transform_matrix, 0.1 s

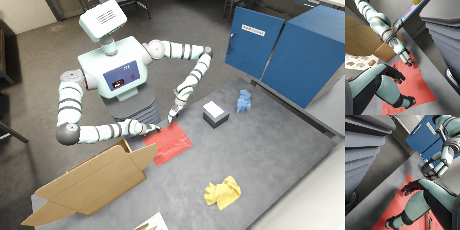R 318 1 23, 0 0 -100, 3 100 0, 69, tips 13 -2 104, 18 80 105, 3 80 105. L 339 153 79, -1 0 -100, -28 96 0, 44, tips 13 -12 105, 18 -68 105, 3 -69 105. Base. Camera 884 -138 925, -54 28 -79, 54 84 -7
right matrix: -0.999 0.035 0.004 0.318 0.035 0.999 -0.001 0.001 -0.004 -0.001 -1.000 0.023; gripper: 0.069; thumb: 0.013 -0.002 0.104; index: 0.018 0.080 0.105; middle: 0.003 0.080 0.105
left matrix: -0.959 -0.285 -0.007 0.339 -0.285 0.959 -0.001 0.153 0.007 0.001 -1.000 0.079; gripper: 0.044; thumb: 0.013 -0.012 0.105; index: 0.018 -0.068 0.105; middle: 0.003 -0.069 0.105
base: 0.000 0.000 0.000

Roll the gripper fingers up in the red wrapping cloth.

right matrix: -0.995 0.096 0.003 0.318 0.096 0.995 -0.002 -0.004 -0.004 -0.002 -1.000 0.036; gripper: 0.061; thumb: 0.013 0.002 0.104; index: 0.017 0.074 0.105; middle: 0.003 0.077 0.105
left matrix: -0.930 -0.367 -0.008 0.337 -0.367 0.930 -0.002 0.154 0.008 0.001 -1.000 0.073; gripper: 0.045; thumb: 0.013 -0.012 0.104; middle: 0.004 -0.069 0.105
